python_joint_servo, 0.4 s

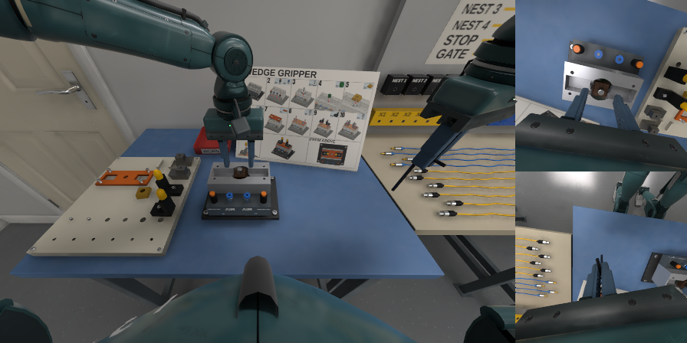R joints 117 66 -81 120 -63 111 -141, 332 -274 1069, 3 1 -100, -36 93 0, 4. L joints 130 16 -120 98 128 -72 65, 427 45 984, 0 0 -100, 0 100 0, 46. Torso joints 312. Base. Head 0 43. Camera 112 0 1245, 73 0 -68, 0 -100 0
right.servo_j([2.036, 1.160, -1.411, 2.101, -1.107, 1.942, -2.461])
right.gripper.move(0.004)
left.servo_j([2.272, 0.283, -2.102, 1.704, 2.231, -1.251, 1.126])
left.gripper.move(0.046)
torso.move(0.312)
base.move(0.000, 0.000, 0.000)
head.move(0.001, 0.751)

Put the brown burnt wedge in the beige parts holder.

right.gripper.move(0.000)
left.servo_j([2.234, 0.279, -2.123, 1.736, 2.187, -1.197, 1.154])
